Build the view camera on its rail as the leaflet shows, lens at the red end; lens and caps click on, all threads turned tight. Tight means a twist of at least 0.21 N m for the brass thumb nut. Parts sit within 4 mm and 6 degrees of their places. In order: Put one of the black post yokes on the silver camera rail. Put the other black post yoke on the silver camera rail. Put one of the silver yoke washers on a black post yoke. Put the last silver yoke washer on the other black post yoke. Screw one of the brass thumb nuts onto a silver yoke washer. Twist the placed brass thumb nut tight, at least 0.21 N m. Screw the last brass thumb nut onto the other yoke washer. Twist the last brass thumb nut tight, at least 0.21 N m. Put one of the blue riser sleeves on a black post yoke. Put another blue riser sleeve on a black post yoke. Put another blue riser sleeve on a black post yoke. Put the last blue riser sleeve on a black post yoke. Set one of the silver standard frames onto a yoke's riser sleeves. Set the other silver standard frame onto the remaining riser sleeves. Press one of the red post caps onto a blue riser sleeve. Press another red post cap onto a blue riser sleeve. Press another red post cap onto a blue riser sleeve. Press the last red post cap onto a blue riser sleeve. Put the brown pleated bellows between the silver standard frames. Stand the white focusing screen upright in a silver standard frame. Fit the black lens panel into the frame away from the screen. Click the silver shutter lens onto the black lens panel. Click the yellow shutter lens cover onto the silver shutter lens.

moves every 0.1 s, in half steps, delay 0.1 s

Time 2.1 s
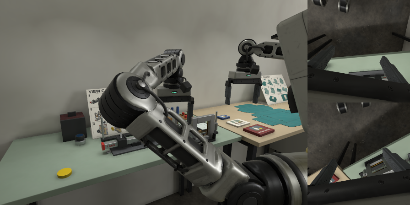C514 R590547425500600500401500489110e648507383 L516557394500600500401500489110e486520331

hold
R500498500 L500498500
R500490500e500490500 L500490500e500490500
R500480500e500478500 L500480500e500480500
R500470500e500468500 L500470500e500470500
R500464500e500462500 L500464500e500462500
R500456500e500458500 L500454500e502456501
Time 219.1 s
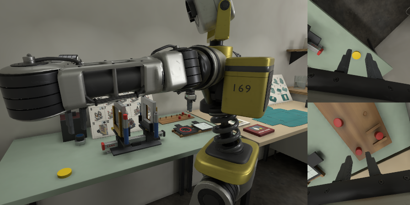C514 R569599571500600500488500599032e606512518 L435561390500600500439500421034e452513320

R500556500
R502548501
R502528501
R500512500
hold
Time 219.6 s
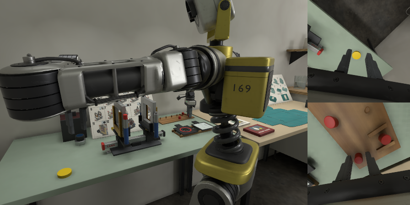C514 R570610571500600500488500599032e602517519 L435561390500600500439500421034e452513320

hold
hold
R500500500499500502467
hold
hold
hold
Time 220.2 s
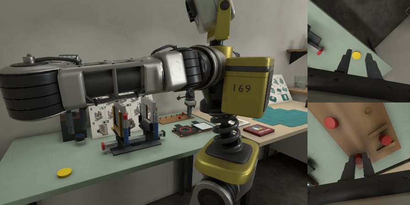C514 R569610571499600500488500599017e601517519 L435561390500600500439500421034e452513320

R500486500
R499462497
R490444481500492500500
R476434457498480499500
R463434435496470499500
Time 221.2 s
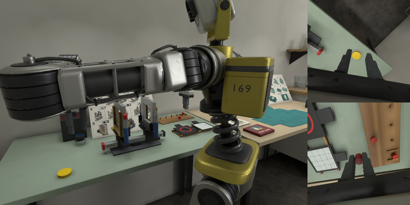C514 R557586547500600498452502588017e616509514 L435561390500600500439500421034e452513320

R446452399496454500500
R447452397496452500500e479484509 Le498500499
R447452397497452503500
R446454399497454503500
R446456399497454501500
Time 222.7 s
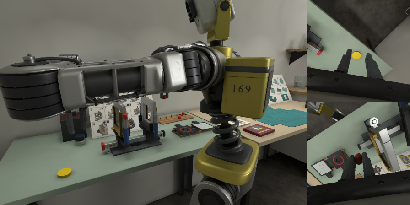C514 R513550466500600498402500478017e564490516 L435561390500600500439500421034e452513320

R460492430502472501500e423478456
R474516456499482502500e450502473
R486544480499492502500e472520489
R496556494
R500554500
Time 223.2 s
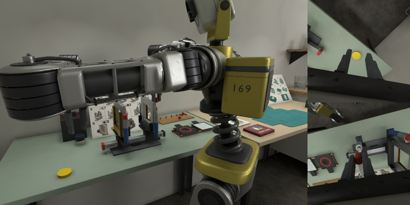C514 R503552450500600500410500457017e545488507 L435561390500600500439500421034e452513320

R500540500
R500518500500500500500
hold
hold
R501502503
R501506503498500499500
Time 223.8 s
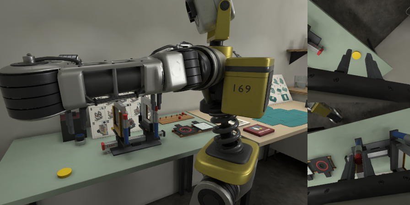C514 R503560449500600500410500457017e544492508 L435561390500600500439500421034e452513320

R502512501
R500512500
R500508500
hold
hold
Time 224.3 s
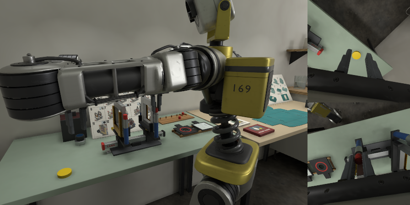C514 R503562450500600499410500457017e544493508 L435561390500600500439500421034e452513320

hold
R500510500
R500518500
R500522500
R500520500
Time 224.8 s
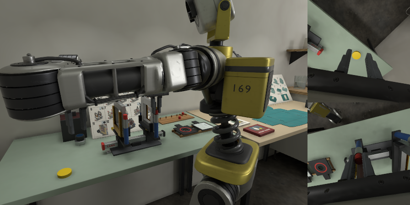C514 R503564449500600499410500457017e543495508 L435561390500600500439500421034e452513320

hold
hold
R501506503
R501496503
R502494501
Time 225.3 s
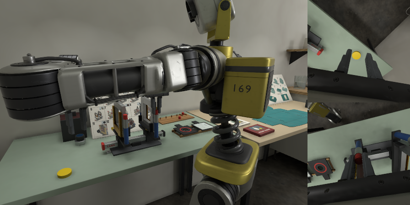C514 R503565449500600499410500457017e543495508 L435561389500600500439500421034e452513320

hold
hold
hold
R502494501501500498516
hold
hold
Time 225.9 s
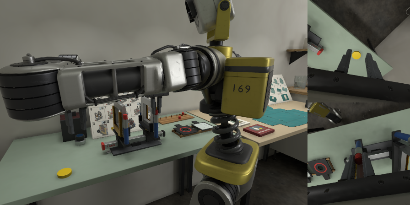C514 R503565449500600500410500457022e543495508 L435561390500600500439500421034e452513320

hold
R497496501
R497472501
R500446500
R501432503
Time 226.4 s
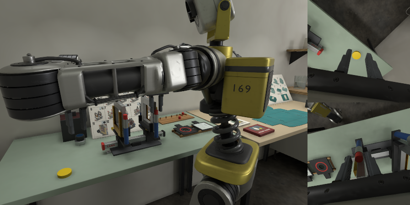C514 R503561450501600500410501457033e544493508 L435561390500600500439500421034e452513320

R504432508500504500500
R512450526500516500500e534470511
R520472550500530500500
R532496580500548500500
R541510601500562500500
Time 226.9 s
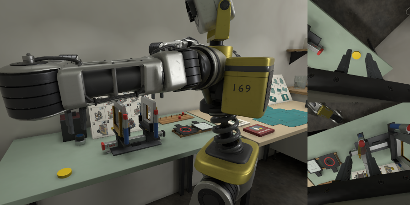C514 R506547455500600500405500468033e552486511 L435561389500600500439500421034e452513320

R546522609502570501500
R546530611503572499500
R546536609501574498500e604530520
R545538609500574500500e599528509
R543542608502574501500e588530503
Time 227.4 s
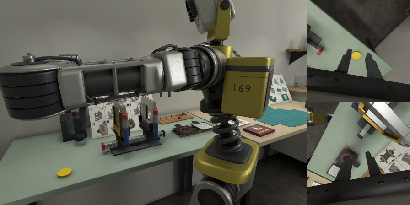C514 R518553484500600500405500531033e580493520 L435561390500600500439500421034e452513320

R543544606502574501500e580532498
R543548606502576501500
R543550606500576500500
R544550604500576500500
R542552603501574498500
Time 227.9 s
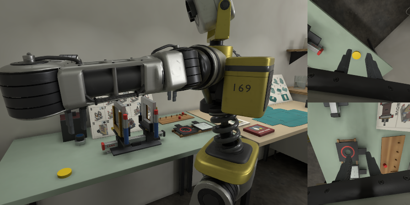C514 R530565513499600500448500586033e601501519 L435561390500600500439500421034e452513320

R540554603503574499500
R540556603502574501500
R541558601502574501500
R542560599500572500500e489508500
R537564595500568500500
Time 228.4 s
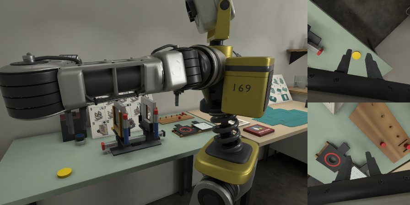C514 R541580541500600500516500599033e607507518 L435561390500600500439500421034e452513320

R531566589502562501500
R524566562502544501500
R512560537502526501500
R503536516502512501500
R498512506
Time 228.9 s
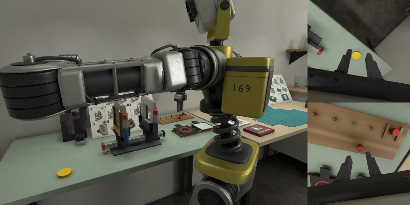C514 R550598560500600500561500580033e600511520 L435561390500600500439500421034e452513320

hold
hold
hold
R500500500
R500514500500500500497
R500542500
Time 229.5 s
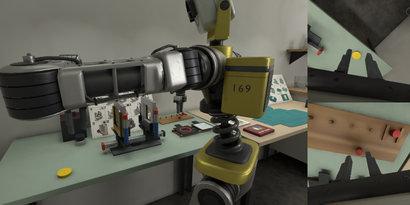C514 R550599561500600500562500579033e599512520 L435561390500600500439500421034e452513320

R500554500
R502548501
R502530501
R500512500
hold
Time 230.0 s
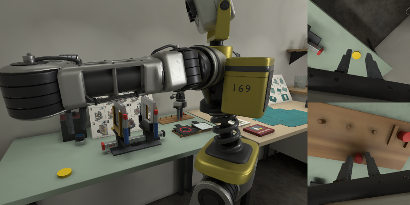C514 R550610561500600500562500579030e595516520 L435561390500600500439500421034e452513320

hold
R500500500
R500500500500500500470
hold
hold
